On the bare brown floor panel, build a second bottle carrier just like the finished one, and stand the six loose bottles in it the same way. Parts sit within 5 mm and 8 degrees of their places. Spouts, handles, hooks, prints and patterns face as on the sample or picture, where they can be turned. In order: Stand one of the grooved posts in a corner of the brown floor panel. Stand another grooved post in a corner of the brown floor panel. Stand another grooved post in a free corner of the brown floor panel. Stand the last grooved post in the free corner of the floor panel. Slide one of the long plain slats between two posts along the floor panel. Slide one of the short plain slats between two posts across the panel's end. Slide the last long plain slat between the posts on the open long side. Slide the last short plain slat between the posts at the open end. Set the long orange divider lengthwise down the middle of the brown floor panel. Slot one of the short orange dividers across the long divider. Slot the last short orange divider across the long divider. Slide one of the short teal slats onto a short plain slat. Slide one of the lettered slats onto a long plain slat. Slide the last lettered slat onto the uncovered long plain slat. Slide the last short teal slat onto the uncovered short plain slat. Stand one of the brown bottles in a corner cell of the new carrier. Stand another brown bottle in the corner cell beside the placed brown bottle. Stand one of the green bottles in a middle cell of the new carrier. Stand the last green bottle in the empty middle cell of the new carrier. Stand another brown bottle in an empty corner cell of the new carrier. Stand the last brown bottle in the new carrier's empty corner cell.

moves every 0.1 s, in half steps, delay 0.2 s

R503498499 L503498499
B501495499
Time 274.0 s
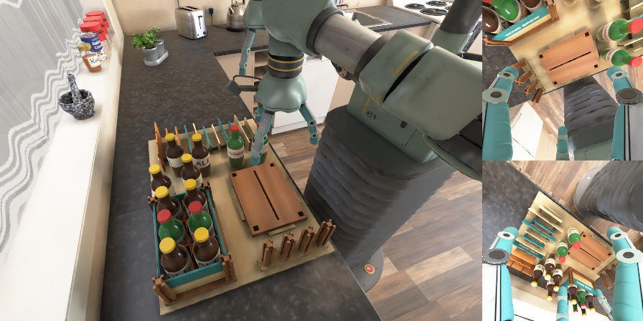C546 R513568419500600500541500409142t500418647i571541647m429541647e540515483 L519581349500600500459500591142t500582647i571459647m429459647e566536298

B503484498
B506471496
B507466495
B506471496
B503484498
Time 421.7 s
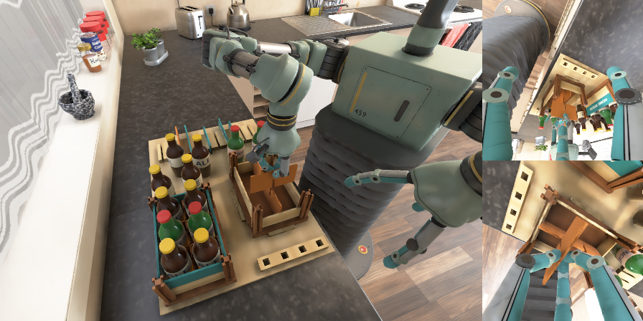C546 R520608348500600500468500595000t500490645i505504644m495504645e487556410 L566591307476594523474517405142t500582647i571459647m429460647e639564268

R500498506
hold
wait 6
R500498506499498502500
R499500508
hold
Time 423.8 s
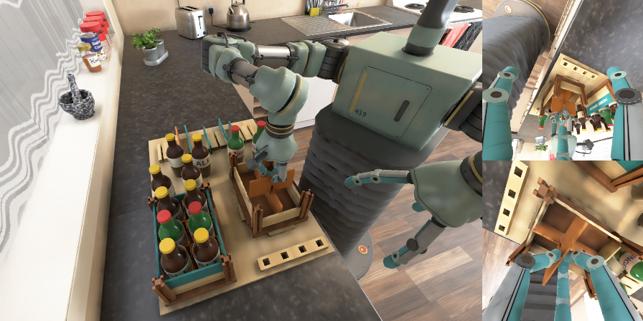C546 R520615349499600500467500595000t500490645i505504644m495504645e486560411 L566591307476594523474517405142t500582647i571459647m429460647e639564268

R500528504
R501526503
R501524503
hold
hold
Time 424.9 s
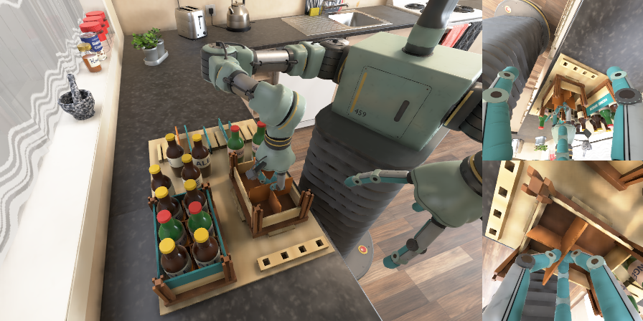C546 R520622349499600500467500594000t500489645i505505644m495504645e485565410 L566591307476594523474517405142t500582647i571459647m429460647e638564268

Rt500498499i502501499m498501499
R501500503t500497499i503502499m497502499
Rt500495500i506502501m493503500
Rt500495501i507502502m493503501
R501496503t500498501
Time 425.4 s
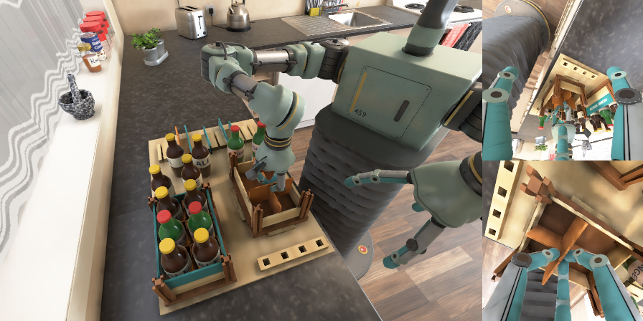C546 R520623349499600500467500595008t500485645i509507644m491507645e485565410 L566591307476594523474517405142t500582647i571459647m429460647e638564268

R501482503i503501501m497501501
R501468503
R501462503
R502466501498498499500
R503478493493500497500
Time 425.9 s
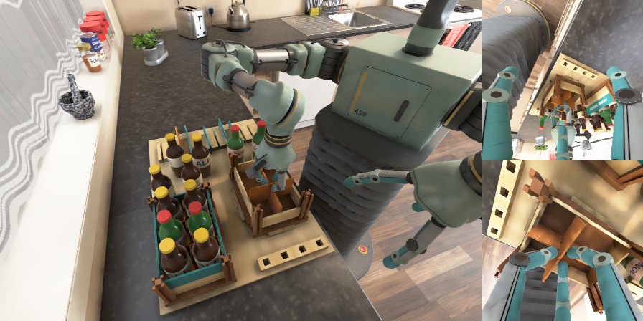C546 R520620350499600500467500595019t500482646i515508646m485509646e485564410 L566591307476594523474517405142t500582647i571459647m429460647e639564268

R506488485487502495500
R504498484487502495500
R504504491
R501512498
R501518503
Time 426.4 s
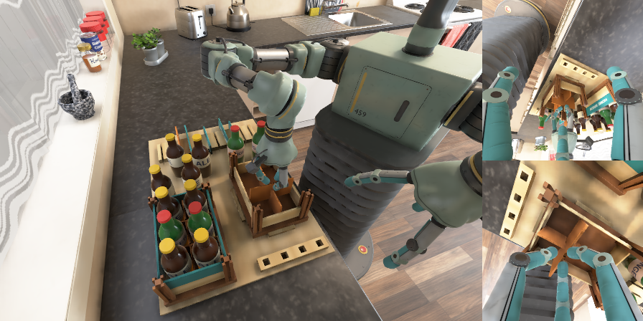C546 R520617347501600495468505595019t500482646i515509646m485509646e485563411 L566591307476594523474517405142t500582647i571459647m429460647e639564268

R501524503
R501528503i501501500
R501530503i501501501
R500530504m499500501
R500522504i502501501
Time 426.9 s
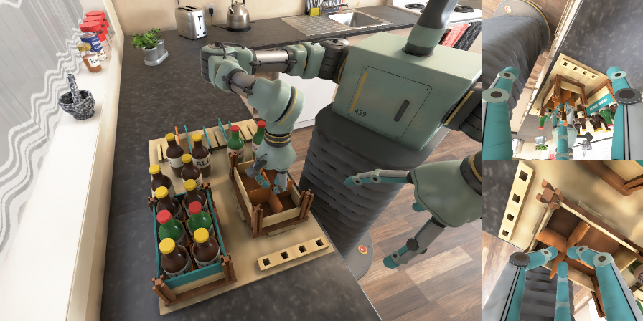C546 R521621347502600493468507594019t500482646i515509646m485509646e485566411 L566591307476594523474517405142t500582647i571459647m429460647e639564268

hold
R501506503
R501502503i502502502m497502502
Ri502503502m497503502
hold
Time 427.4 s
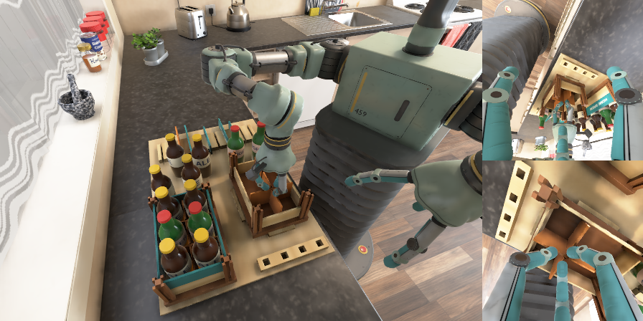C546 R521623347502600493468507594018t500482647i515508646m486507646e484568412 L566591307475594523474517405142t500582647i571459647m429460647e638564268

R501502503m496503502
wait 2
R500488504t500496500i507505502m492505502
R500470504500502500500i508505502m491505502
R494436510500504500500m491505501
R485406518500510500500i501500499m499500499
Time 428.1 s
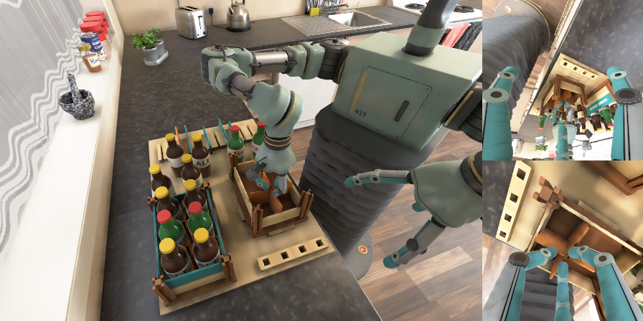C546 R521622347502600493468507594021t500481647i516510647m484509646e484567411 L566591307476594523474517405142t500582647i571459647m429460647e638564268

R465394534500520500500i498498499m503498499
R449400549501532498500
R431428561501540498500
R422456568503546499500e486490580
R416480573503548499500
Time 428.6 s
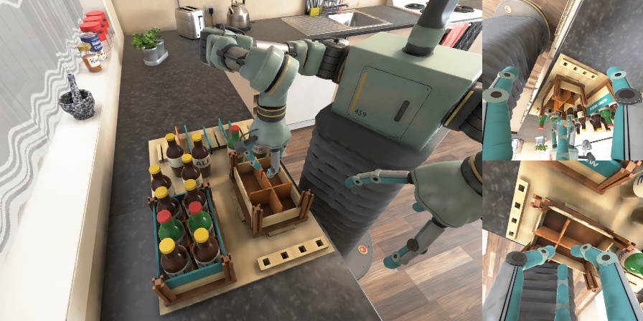C546 R515605352501600493480507598029t500478647i520512647m480512647e484557417 L566591307475594523474517405142t500582647i571459647m429460647e639564268

R416492573503550499500
R416496573503550499500
R416496573503548499500
R416496573502548501500
R416498573502548501500
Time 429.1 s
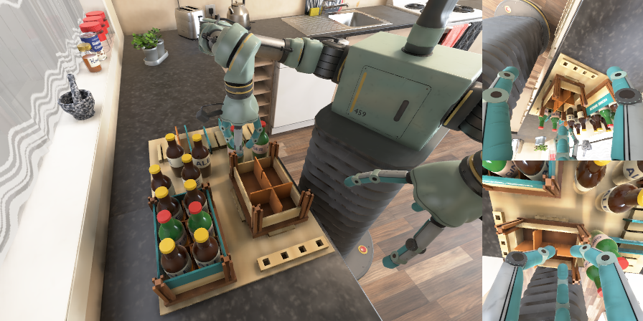C546 R498601366501600494513505599028t500478647i519511647m481511647e482556435 L565591307476594523474517405142t500582647i571459647m429460647e639564268

R416498573502550501500
R416498573503550499500
R416498573503550499500
R416498573503548499500
R418498573503548499500
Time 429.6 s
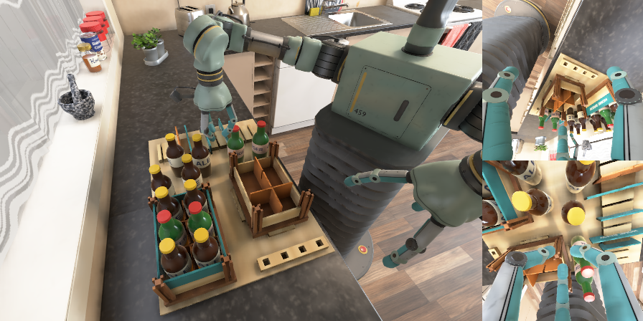C546 R480601380500600496546504589028t500478647i519511647m481511647e482557450 L565591307476594523474517405142t500582647i571459647m429460647e639564268

R418498573503548499500
R419502571503548499500
R417510571504550501500
R417532571504550501500
R417552571504548501500
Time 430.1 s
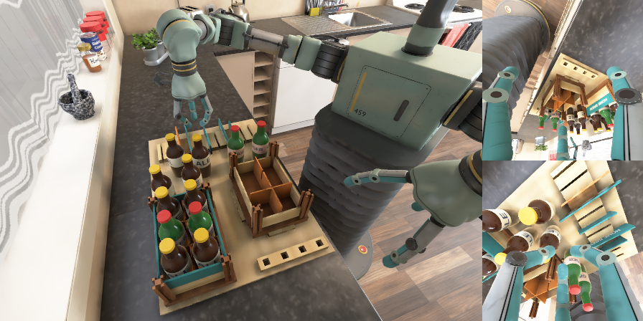C546 R464601393500600497571502570028t500478647i519511647m481511647e484559461 L565591307476594523474517405142t500582647i571459647m429460647e639564268

R419574570503546499500
R425586565503544499500
R441590552502536501500
R458586537501526503500
R477566521499514502500
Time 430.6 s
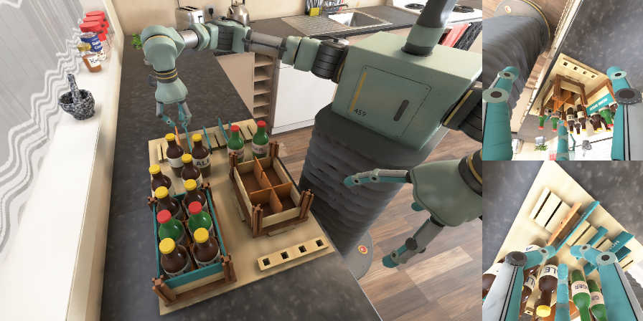C546 R447612407500600499590500543028t500478647i519511647m481511647e484565467 L565591307476594523474517405142t500582647i571459647m429460647e638564268

R491546512
R499524504
hold
hold
hold
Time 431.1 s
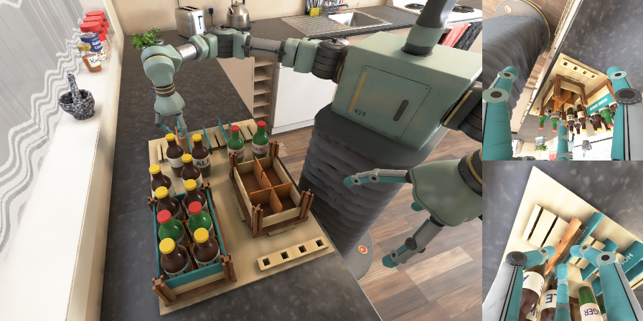C546 R441626412500600500595500532028t500478647i519511647m481511647e485571469 L565591307476594523474517405142t500582647i571459647m429460647e638564268

R504496500
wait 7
R505496498
hold
hold
hold
hold
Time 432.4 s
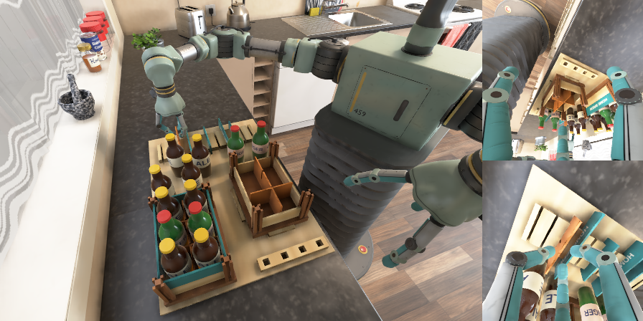C546 R442626412500600500595500532028t500478647i519511647m481511647e485572469 L565591307476594523474517405142t500582647i571459647m429460647e638564268

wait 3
R503510499502502501500t500505500i495497500m505497500
R503522497
R505532498t500505500i495497500m505497500
R505532498t500505500i495497500m505497500
R504522500t500505500i495497500m505497500
Rt500505500i495497499m505497499
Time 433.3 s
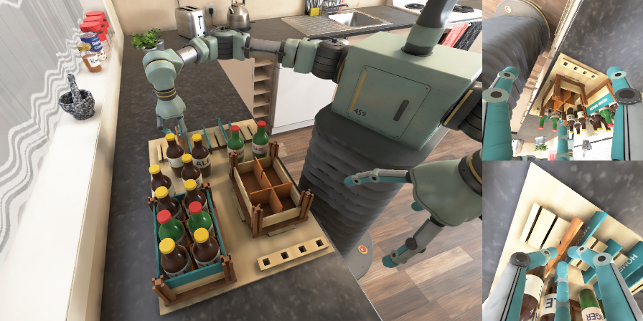C546 R442629412499600500595500532018t500483647i515509647m485509647e484573468 L565591307476594523474517405142t500582647i571459647m429460647e638564268

Rt500505500i494497499m505497499
Rt500499500i497498500m505497500
Rt500499500i500499500
Rm505496499
Rt500509497i492495495m508495495
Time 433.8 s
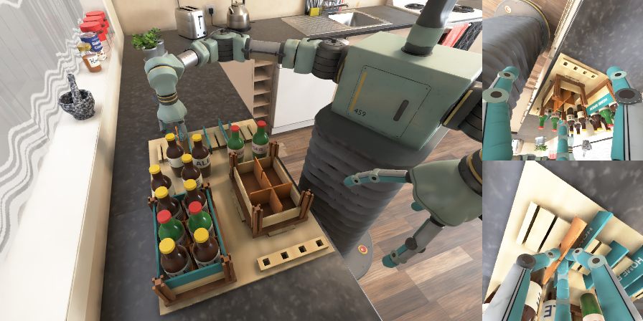C546 R442632411499600500595500531007t500488647i509506647m491506647e484574469 L565591307476594523474517405142t500582647i571459647m429460647e638564268

Rt500520490i478487485m520488484
Rt500528482i468482473m529482472
Rt500529480i468481470m531481469
Ri468481470
hold
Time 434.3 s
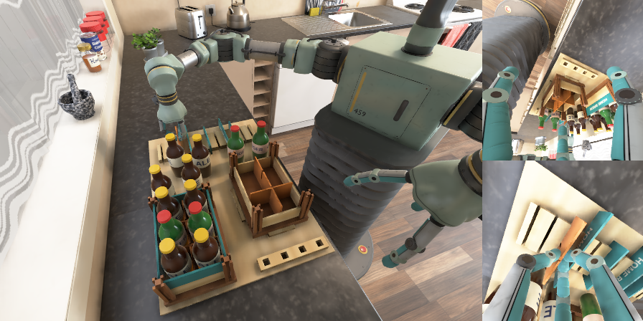C546 R442632411499600500595500531000t500489647i506504645m495504646e484574469 L565591307476594523474517405142t500582647i571459647m429460647e638564268

R503490499
R503476499
R504452500
R505424498
R514396492500494500500
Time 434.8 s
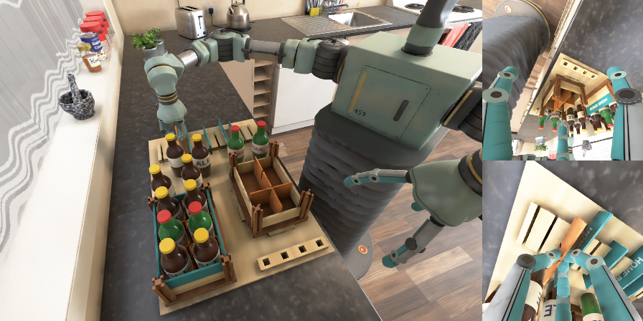C546 R442632411499600500595500531000t500490646i505504645m496504646e484574468 L565591307476594523474517405142t500582647i571459647m429460647e638564268

R525376484501486498500
R542366475501476498500
R556366466500468500500
R567368460500462500500
R571370455500458500500
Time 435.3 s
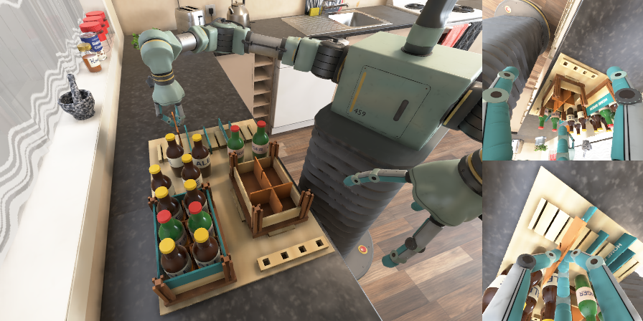C546 R444615410500600500594500535000t500490646i505504645m496504646e485565467 L565591307476594523474517405142t500582647i571459647m429460647e638564268

R576380452501456498500
R580392449501452498500
R582418448500450500500
R584448449500448500500
R585474447500448500500
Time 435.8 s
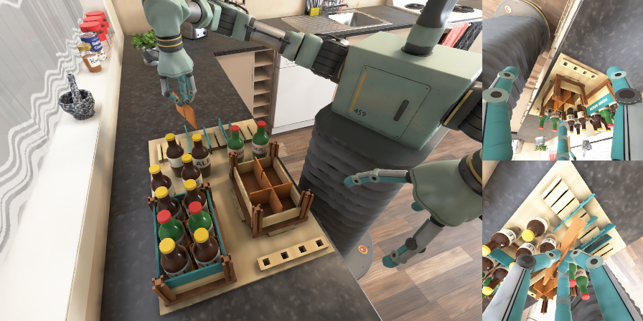C546 R458587400500600500578500562000t500490646i505504645m496504646e486550462 L565591307476594523474517405142t500582647i571459647m429460647e638564268

R585490447501448498500
R585496447501450498500
R585498447500450500500
R585498447500450500500
R585498447500448500500
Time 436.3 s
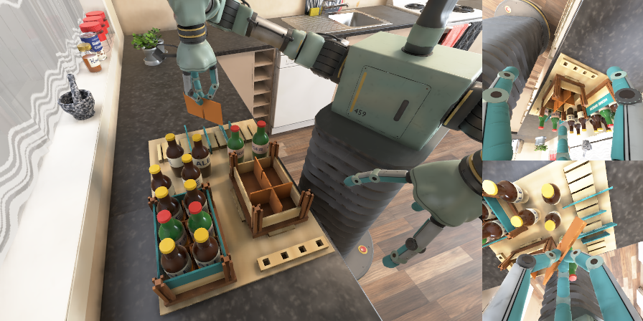C546 R473581391500600501554500584000t500490646i505504645m496504646e487545455 L565591307476594523474517405142t500582647i571459647m429460647e638564268

R585500447501448498500
R585498447499448497500
R585504447498448499500
R585514447498448499500
R584540449500450500500
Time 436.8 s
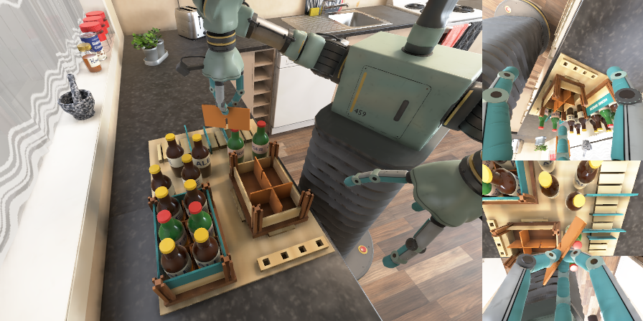C546 R492581378500600501517499598000t500490646i505504645m496504646e486543445 L566591307476594523474517405142t500582647i571459647m429460647e638564268

R581570452501452498500
R575598456501456498500
R565614461499460497500
R550608470498470499500e485574449
R533586483498480499500e488566465
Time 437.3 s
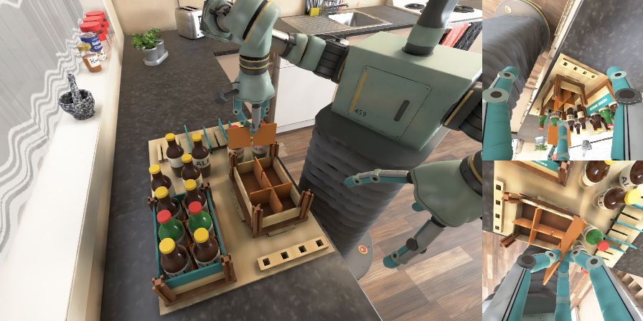C546 R507589369499600501486499599000t500490646i505504645m496504646e485547432 L566591307476594523474517405142t500582647i571459647m429460647e638564268

R517556494
hold
R504510501
hold
hold
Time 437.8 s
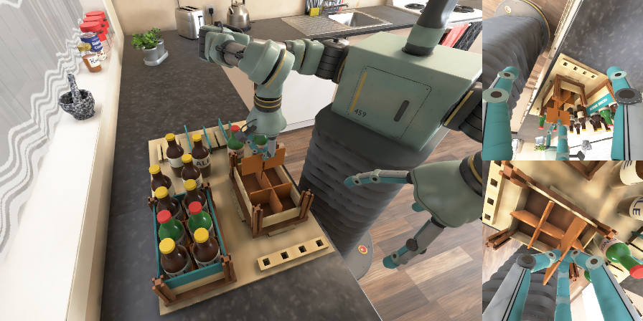C546 R515607364500600501469499595000t500490646i505504645m496504646e483558425 L566591307476594523474517405142t500582647i571459647m429460647e639564268

hold
hold
hold
R500498504
hold
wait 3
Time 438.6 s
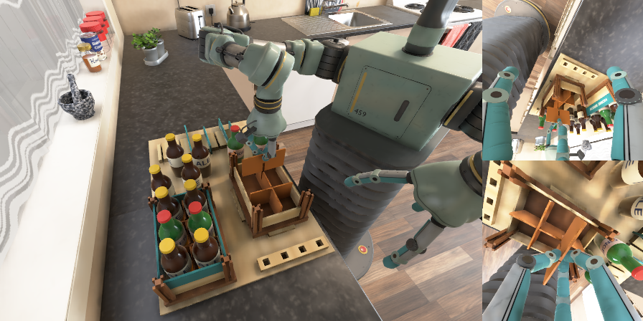C546 R515608364500600501468499595000t500490646i505504645m496504646e482558425 L566591307476594523474517405142t500582647i571459647m429460647e639564268

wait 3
R502498507497500501500
R502500511
R502506511
R503512510497500501500
R502520505
R501526503
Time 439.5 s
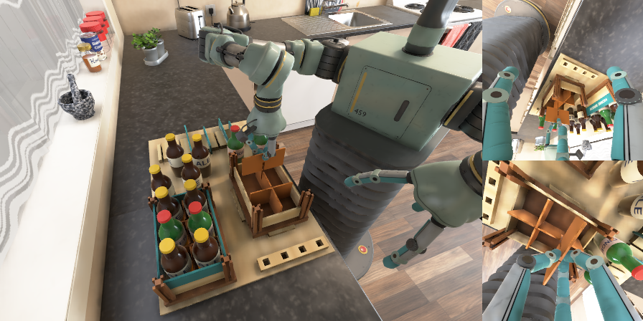C546 R515609365500600500468500595000t500490646i505504645m496504646e482559426 L566591307476594523474517405142t500582647i571459647m429460647e639564268

R502532501
R501536503
R501538503
R501534503
R501530503
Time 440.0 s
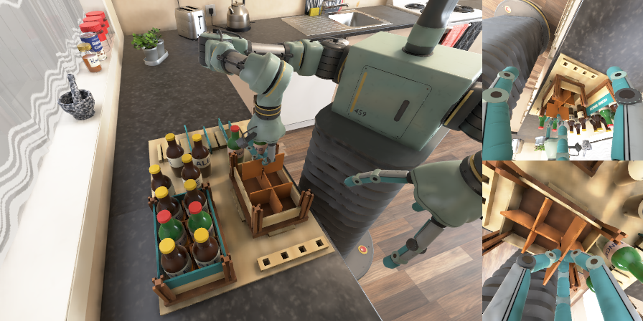C546 R515615365499600499468501595000t500490646i505504645m496504646e481563427 L566591307476594523474517405142t500582647i571459647m429460647e639564268

R501528503
R501526503
R501522503
R501516503
hold
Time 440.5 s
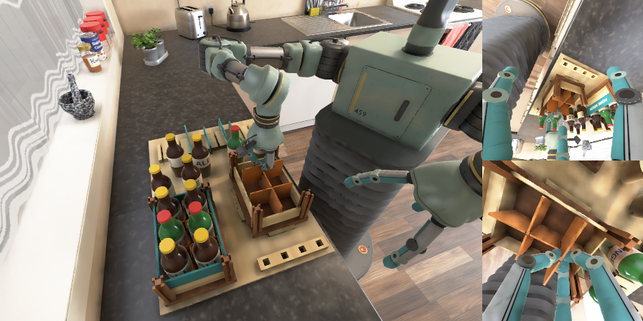C546 R515620365499600499468501595000t500490646i505504645m496504646e481567427 L566591307476594523474517405142t500582647i571459647m429460647e638564268

hold
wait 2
Rt500515492i482489487m517489487
Rt500499500i499500500m501500500
Rt500499500i501501500m499501500
Rt500498500i502501500m498501500
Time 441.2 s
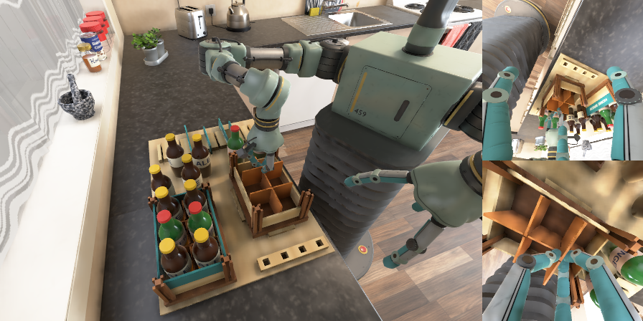C546 R515622365499600499468501595000t500490646i505504645m496504646e481568427 L566591307476594523474517405142t500582647i571459647m429460647e638564268

Rt500497499i503501499m498501499
Rt500494500i506503500m493503500
Rt500494499i506503500m492503500
Rt500498500i505502501
hold
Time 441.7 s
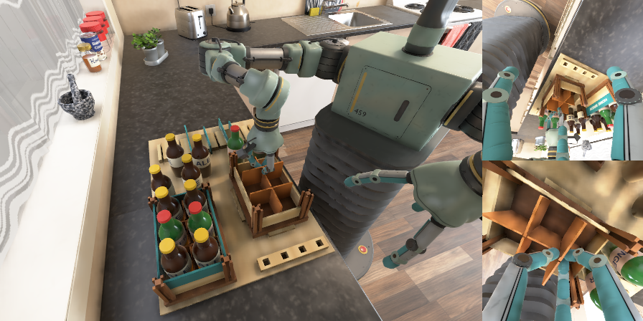C546 R515622365499600499468501595010t500484646i510507645m492507646e481568427 L566591307476594523474517405142t500582647i571459647m429460647e638564268

Ri502500501
R501490503
R501476503
R501466503
R502464501
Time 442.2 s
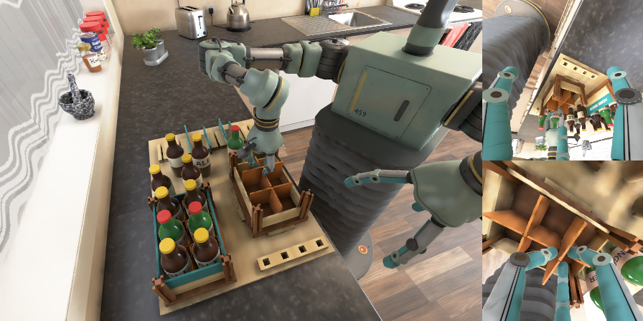C546 R515622365499600499468501595019t500482646i515509647m485509646e481568427 L566591307476594523474517405142t500582647i571459647m429460647e639564268

R504472495496500499500
R507484488491498495500
R507494483488498493500
R504502489
R502508494
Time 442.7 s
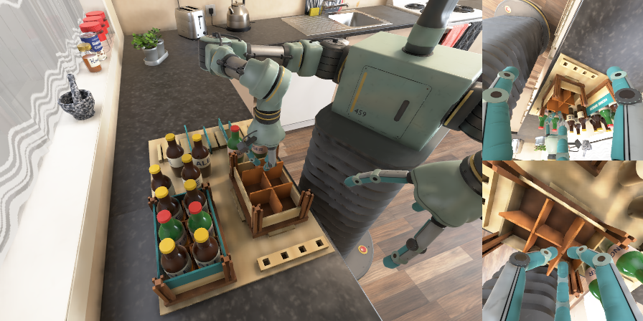C546 R515617364500600497468503595019t500482646i515509647m485509646e481565427 L566591307476594523474517405142t500582647i571459647m429460647e639564268

R502516501
R503522503
R503528503i501501500
R501530503m499500501
R501530503
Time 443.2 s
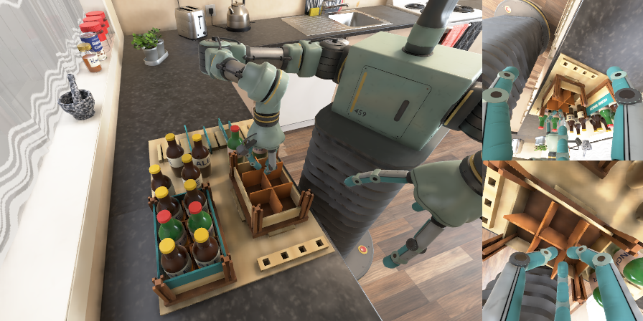C546 R516619362502600493468507594018t500482646i515508646m485509646e481568427 L566591307476594523474517405142t500582647i571459647m429460647e639564268

R501524503i502502501
R501516503m498501501
R501508503
R501504503i503502502
R501502503m497502502
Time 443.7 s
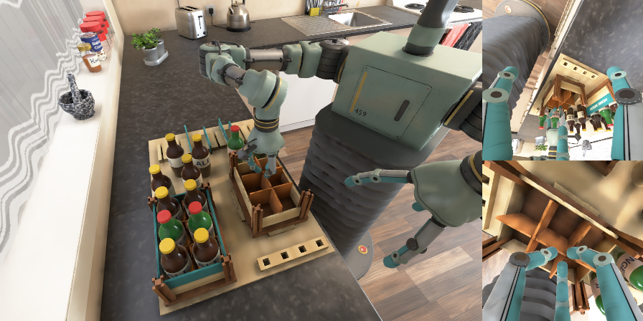C546 R516623362502600493468507594018t500482646i514508646m486508646e481570427 L566591307476594523474517405142t500582647i571459647m429460647e638564268

hold
R500502504m497502502
R500502504i504502502m497502502
hold
Ri504502502m496503502
R501500503t500496500i508504502m493505502
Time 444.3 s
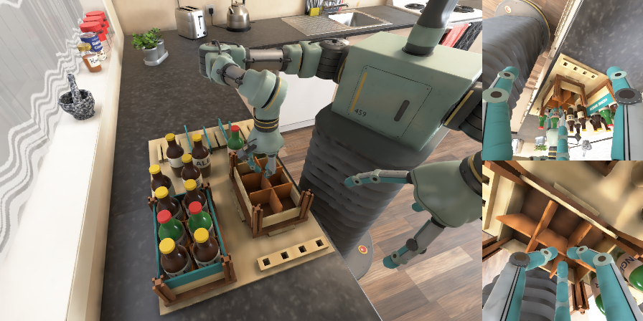C546 R516623362502600493468507594018t500482646i515509646m485508646e481570427 L566591307476594523474517405142t500582647i571459647m429460647e638564268

R501486503i509505502m492505502
R500468504i509505502m491505502
R496432509500504500500i506503501m494503501
R489400517500512500500i499499499m501499499
R476388534500524500500i496497499m504498499
